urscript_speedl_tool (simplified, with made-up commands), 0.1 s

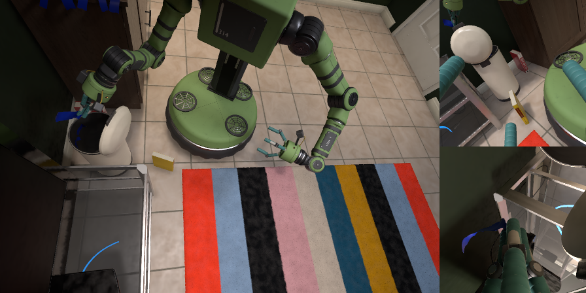R -315 720 396, -55 72 -42, 54 69 48, 3. L 346 767 390, -89 7 45, 44 -5 89, 102. Camera 1318, 19 90 39, 98 -21 0

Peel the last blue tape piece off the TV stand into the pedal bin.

right: speedl(in_tool([0.124, 0.145, 0.114, -0.69, 0.07, 0.09]), a=5)
right: rq_move(255)
left: speedl(in_tool([0.000, 0.000, 0.000, 0.00, 0.00, 0.00]), a=5)
left: rq_move(0)
